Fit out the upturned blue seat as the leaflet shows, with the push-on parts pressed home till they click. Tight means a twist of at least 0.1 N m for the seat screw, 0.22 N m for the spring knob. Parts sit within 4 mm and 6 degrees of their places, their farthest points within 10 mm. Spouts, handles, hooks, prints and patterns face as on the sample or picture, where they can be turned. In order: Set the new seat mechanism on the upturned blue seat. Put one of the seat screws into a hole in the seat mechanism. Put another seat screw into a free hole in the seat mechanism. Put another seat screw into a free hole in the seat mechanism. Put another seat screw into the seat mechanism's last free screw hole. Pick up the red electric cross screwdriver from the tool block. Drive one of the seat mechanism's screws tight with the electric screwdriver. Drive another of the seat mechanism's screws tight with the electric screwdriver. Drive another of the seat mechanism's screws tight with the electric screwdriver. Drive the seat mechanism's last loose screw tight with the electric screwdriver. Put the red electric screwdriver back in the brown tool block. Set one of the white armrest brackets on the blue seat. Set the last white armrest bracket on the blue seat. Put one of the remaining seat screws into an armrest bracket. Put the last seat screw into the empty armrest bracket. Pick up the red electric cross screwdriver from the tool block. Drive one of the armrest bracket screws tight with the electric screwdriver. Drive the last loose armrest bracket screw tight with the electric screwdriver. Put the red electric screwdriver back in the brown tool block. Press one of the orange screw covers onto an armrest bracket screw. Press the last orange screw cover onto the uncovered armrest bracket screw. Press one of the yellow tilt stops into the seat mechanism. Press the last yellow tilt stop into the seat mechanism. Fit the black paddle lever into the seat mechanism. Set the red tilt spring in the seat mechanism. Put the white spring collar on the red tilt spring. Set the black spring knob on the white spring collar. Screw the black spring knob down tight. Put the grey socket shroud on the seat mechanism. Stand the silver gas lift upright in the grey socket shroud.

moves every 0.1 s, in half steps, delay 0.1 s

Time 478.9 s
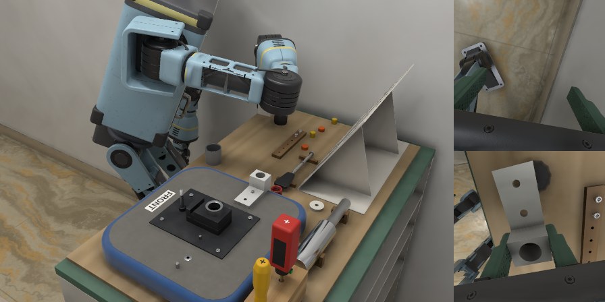C533 R533680589500600501588501452044e530627508 L447831679497599510555494583110e460701678

R507466398e447470405
R506466397e438470408
R506466395500502500500e430476412 Le500500500
R508466396e425480421
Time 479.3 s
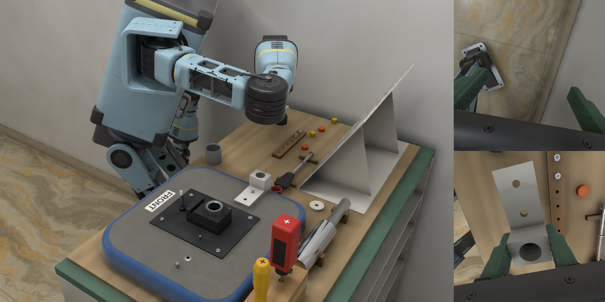C533 R534673566500600501587500451044e517621488 L447831679497599510555493583110e460700678

R507468398e423482429
R504468397498502499500e419482436
R500470396e413486441 Le499500498
R493472396499502502500e411488448
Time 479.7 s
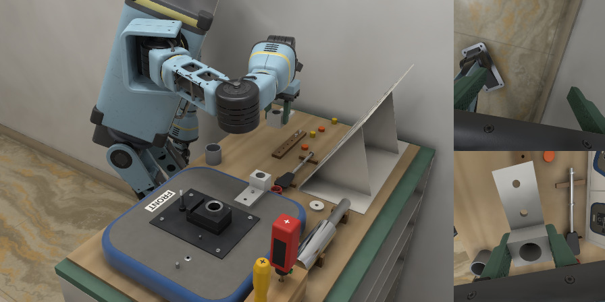C533 R535667547500600501587500450044e503619476 L447831679497599510555494583110e461701679

R488474394499502502500e405490453
R481480394
R474482398498502499500
R465486400
